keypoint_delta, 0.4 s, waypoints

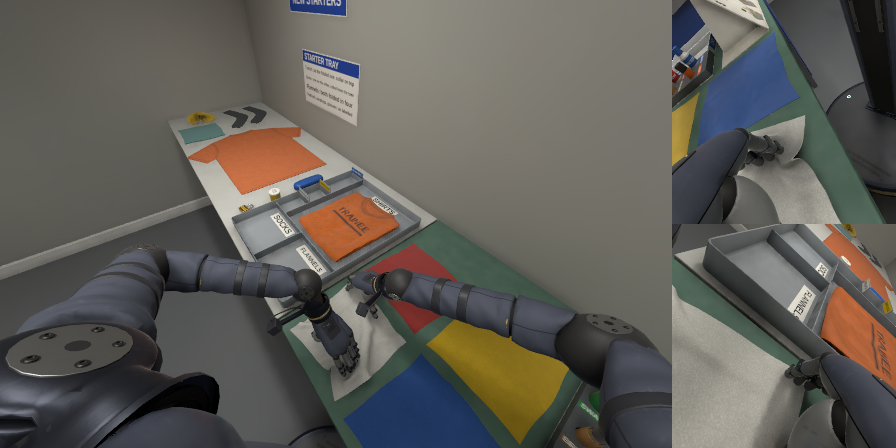R 78 678 369, 3 100 -3, -61 4 79, 96, tips 15 -12 123, 21 106 124, 4 106 125, -12 107 122, -28 103 103. L -17 675 222, -6 100 7, -69 -9 72, 96, tips 15 12 123, 21 -106 124, 4 -106 125, -12 -107 122, -29 -104 102. Base. Head 24 44. Camera 695, 0 69 72, 100 0 0

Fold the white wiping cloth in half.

R500490501491498511513500481t500515501i500485501m500488500r500487500l500490505 L500492499512500486480499518t500483502i500515501m500512500r500513500l501508504 B500500500 E500500
